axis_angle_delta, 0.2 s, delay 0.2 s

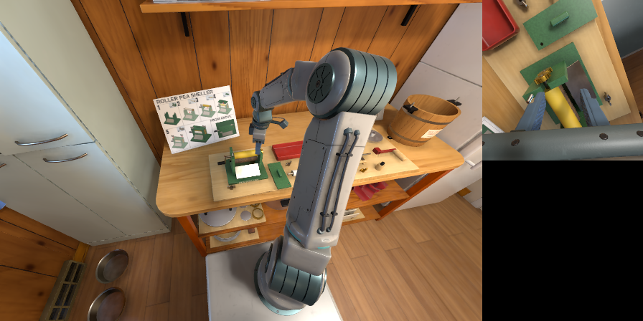R 532 -50 189, 1 0 -100, -92 38 -1, 48. Base. Camera 1 135 722, 66 -13 -74, -20 -98 0

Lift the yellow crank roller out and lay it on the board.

position: 2.3 5.1 0.7; rotation: -0.01 0.00 1.00 22.4
base: 0.0 0.0 0.0
